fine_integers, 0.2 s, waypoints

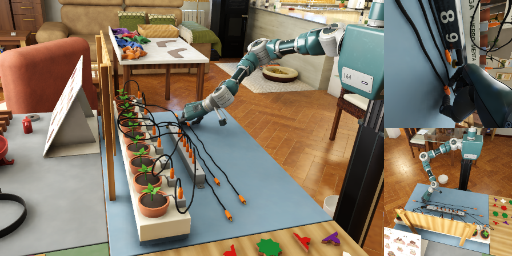R 536 -424 806, -2 -63 -77, 100 -3 0, 10, tips 18 30 106, 17 65 108, 6 43 74, -10 40 66, -21 39 60. Base. Camera 998 841 1414, -32 -85 -42, -94 33 5
53607,-42440,80550,18556,18028,-6621,956,1755,2955,10598,1746,6506,10770,603,4316,7378,-996,3981,6569,-2150,3937,5975,0,0,0

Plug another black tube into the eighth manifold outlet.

52789,-42434,80026,18568,18015,-6619,957,1769,2898,10578,1725,6471,10756,573,4319,7396,-975,3983,6489,-2126,3938,5990,-2,-3,2
